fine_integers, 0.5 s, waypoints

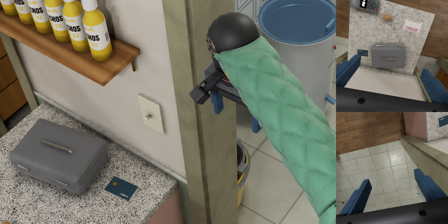R 733 81 1407, 5 1 -100, -1 100 1, 79. L 476 656 1425, 0 0 -100, 0 100 0, 110. Camera 132 -333 2236, 48 48 -74, 62 -78 -10
73290,8143,140709,-82,30885,90,7904,47621,65630,142485,46,-31407,37,11000

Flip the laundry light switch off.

70889,16277,132903,-754,27442,517,4707,47498,65709,142432,46,-31407,37,11000
